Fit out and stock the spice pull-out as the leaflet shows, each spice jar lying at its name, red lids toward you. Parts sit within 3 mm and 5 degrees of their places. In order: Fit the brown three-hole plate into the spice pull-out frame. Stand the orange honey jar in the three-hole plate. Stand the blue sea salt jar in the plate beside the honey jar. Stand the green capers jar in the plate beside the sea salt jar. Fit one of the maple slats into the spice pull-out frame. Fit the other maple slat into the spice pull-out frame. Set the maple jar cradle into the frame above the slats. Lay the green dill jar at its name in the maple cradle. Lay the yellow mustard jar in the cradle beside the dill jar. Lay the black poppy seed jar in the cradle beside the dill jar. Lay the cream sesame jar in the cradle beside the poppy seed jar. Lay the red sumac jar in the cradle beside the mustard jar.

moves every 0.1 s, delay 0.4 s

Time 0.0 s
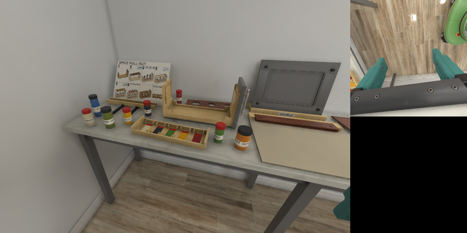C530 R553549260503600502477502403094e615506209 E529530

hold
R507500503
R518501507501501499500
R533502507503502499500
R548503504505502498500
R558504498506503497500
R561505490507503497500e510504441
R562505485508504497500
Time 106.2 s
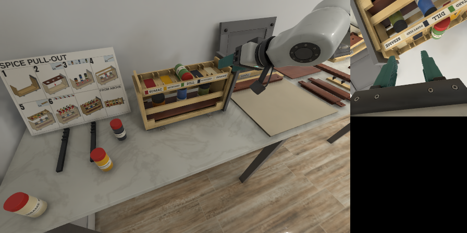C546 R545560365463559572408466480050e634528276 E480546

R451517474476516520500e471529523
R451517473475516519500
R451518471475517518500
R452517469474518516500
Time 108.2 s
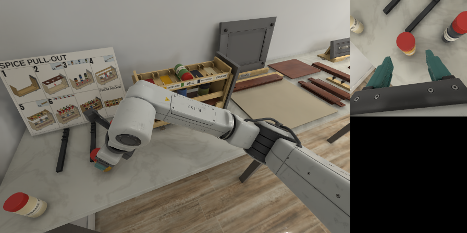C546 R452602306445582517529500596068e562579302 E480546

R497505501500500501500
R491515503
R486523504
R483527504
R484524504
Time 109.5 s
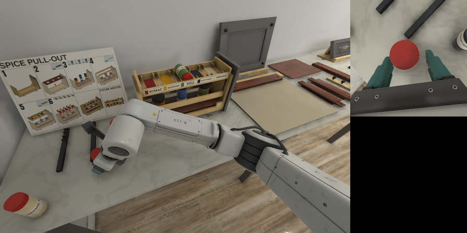C546 R443616309445582517530500595068e556583299 E480546

R500500500
hold
hold
hold
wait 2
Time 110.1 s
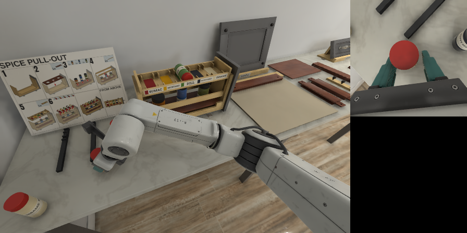C546 R443616309445582517530500595054e556583299 E480546

hold
R500490500501499500500
R500479500503497500500
R500465500507494499500
R500454500511490498500
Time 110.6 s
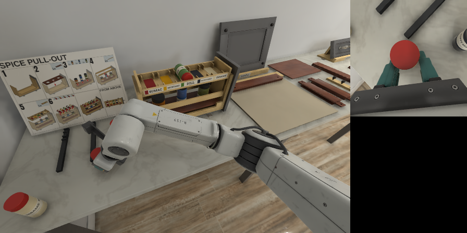C546 R443616309445582517530500595041e556583299 E480546

R500444501516486497500
R500440502520483496500
R501440502523481494500e494453517
R502440504524480493500
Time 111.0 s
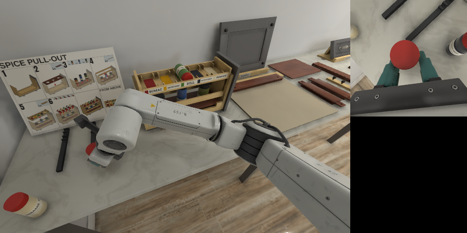C546 R443606309445581519524493597041e556579302 E480546

R506444510524480491500
R512449517525481490500
R520458525525482489500
R525467532524482487500
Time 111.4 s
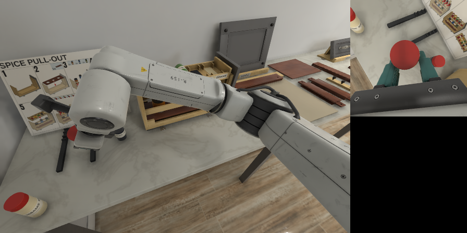C546 R443581310444578529497463593041e554560310 E480546

R529477537524482486500
R531484539524483485500
R533490540524483483500
R533494541523484482500e531482495
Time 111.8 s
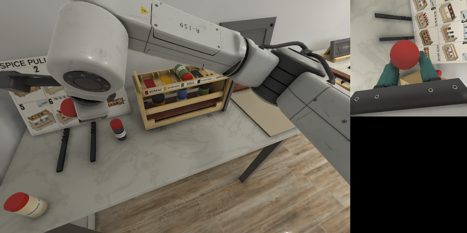C546 R449561318446573542466436569041e557539314 E480546

R534498542522485481500e529485494
R534500542522485479500e527484493
R535501542521485478500
R536501543520486477500
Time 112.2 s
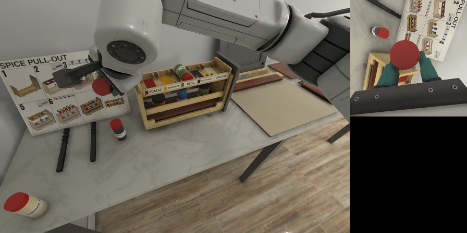C546 R460555333450569552440429537041e571527313 E480546

R537501545519487477500
R537503546518488476500
R536509543516489476500
R532515537514490478500
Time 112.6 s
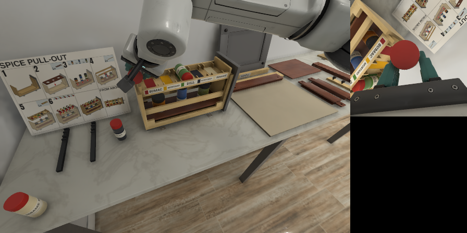C546 R477555353459564564414449496041e583520310 E480546

R519519522510493484500
R507519508506496490500
R500513500503498495500
hold
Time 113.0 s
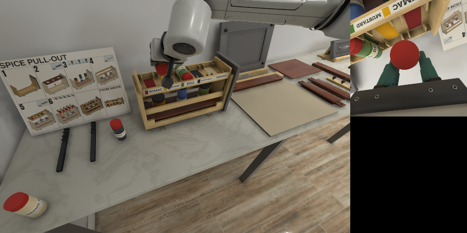C546 R492558372468560574405485471041e590513307 E480546

hold
hold
R500502499
R500506499499500500500
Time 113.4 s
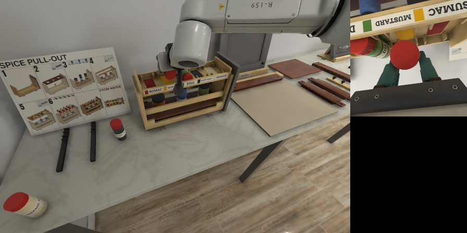C546 R496565376472558577406500465041e590514307 E480546

R500511499
R500513499
R500513499
R500511500
R500508500
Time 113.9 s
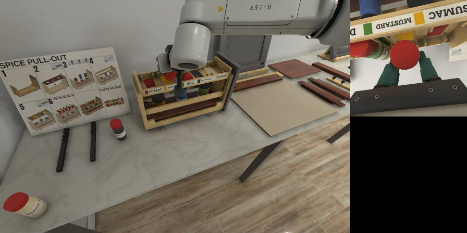C546 R496566375472558576406500465041e590515307 E480546

R500505500
hold
R500500499
hold
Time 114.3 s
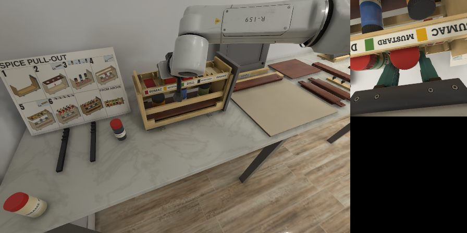C546 R496572375472559576406500465041e589518308 E480546

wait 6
R500501500500500500510
R500501500500500500509
hold
R500500500
hold
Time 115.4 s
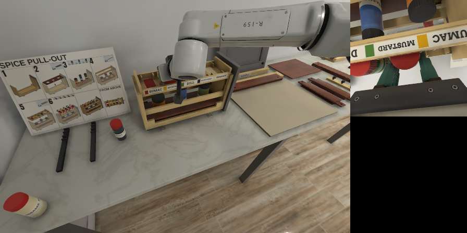C546 R496573375472558576406500465041e589519308 E480546

hold
hold
hold
hold
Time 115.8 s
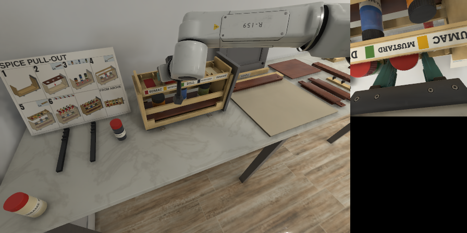C546 R495574375472558576406500465050e589519308 E480546

R502489495e504496498
R504479490499500501500e509489495
R504471485496504507500e511489494
R502470482493508513518
R491478477489512519500
R481490474486516524500
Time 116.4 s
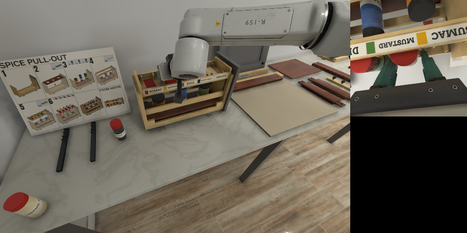C546 R496571374471558576406500465050e590518308 E480546

R474499473484518526500
R472503473484518525500
R472504474484518524500
R473505475483519524500
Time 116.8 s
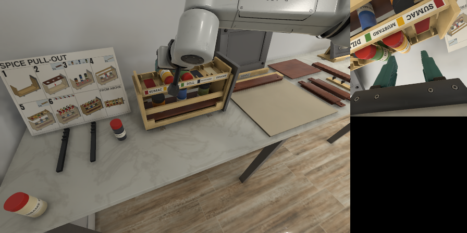C546 R494561366469561573405475480050e594516306 E480546

R475505476482520524500
R475506476482520523500
R476506477482521522500
R476507477482521521500
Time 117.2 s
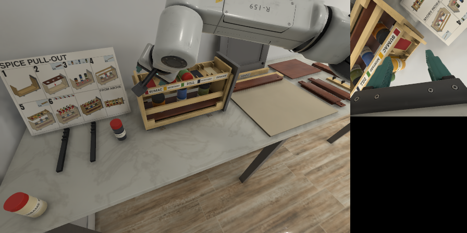C546 R483562354464565567420442514068e587525309 E480546

R477510478482521521500e477529502
R478512479482522520500e475533500
R479516480481522519500e475533498
R480520482481523519500e477532496
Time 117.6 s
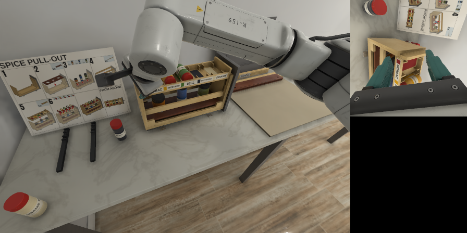C546 R472565344461570560452429552068e578535312 E480546

R484526486481523518500
R488530489481523517500
R493535493480524516500
R496538497480524516500
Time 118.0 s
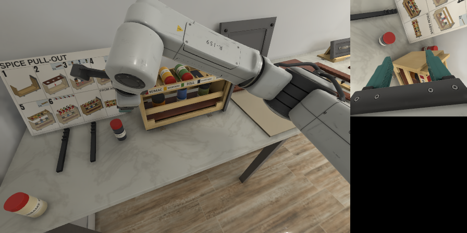C546 R463571336458574553493439579068e568548312 E480546

R496541501481524515500
R495541504482524513500
R493535505485519510500
R492525506490513507500
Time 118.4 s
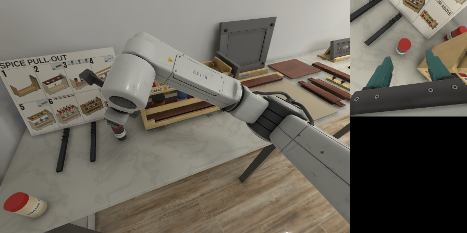C546 R458584332457578546535468588068e562564309 E480546

R495513504495507504500
R498504502
hold
hold
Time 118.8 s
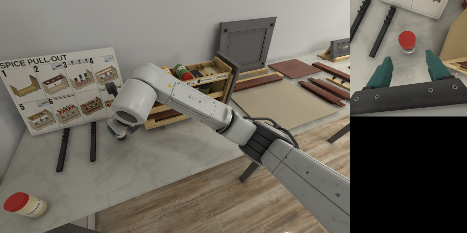C546 R456600333456580540564497577068e560579301 E480546

hold
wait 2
R500498500
hold
hold
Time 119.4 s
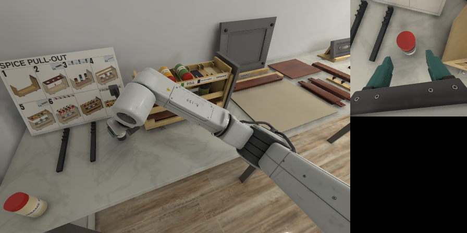C546 R455602334456581540567500574068e559581300 E480546

hold
R497506503
R493513506
R489520508
R487523510
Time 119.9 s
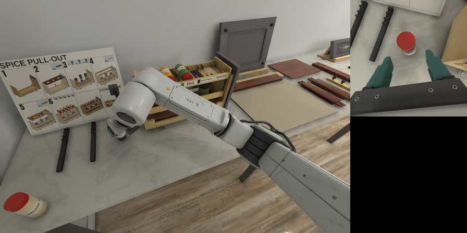C546 R455602334456581540567500574068e559581300 E480546

R489522510
R491517509
R493513506
R495510505
